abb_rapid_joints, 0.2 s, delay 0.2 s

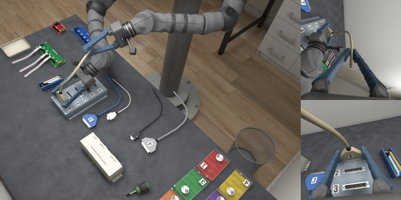R joints 28 39 -32 86 7 -82 -81, 685 -513 62, 66 -63 -42, -69 -72 0, 68. L joints 78 -13 -83 66 52 -33 -48, 595 -396 278, 44 -83 -34, 16 -30 94, 5. Camera 1351 -134 1073, -58 0 -82, -11 99 8
T_ROB_R: MoveAbsJ [28.0,38.7,-31.6,86.0,7.4,-82.1,-81.0], vmax, fine, tool0;
T_ROB_R: g_MoveTo 67.9;
T_ROB_L: MoveAbsJ [78.1,-12.9,-83.0,65.8,51.7,-32.6,-47.6], vmax, fine, tool0;
T_ROB_L: g_MoveTo 5.0;

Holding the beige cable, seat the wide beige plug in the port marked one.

T_ROB_R: MoveAbsJ [27.2,38.5,-31.0,85.6,9.7,-81.4,-81.1], vmax, fine, tool0;
T_ROB_R: g_MoveTo 58.3;
T_ROB_L: MoveAbsJ [78.1,-13.0,-83.0,65.6,51.6,-32.5,-47.6], vmax, fine, tool0;
T_ROB_L: g_MoveTo 0.0;
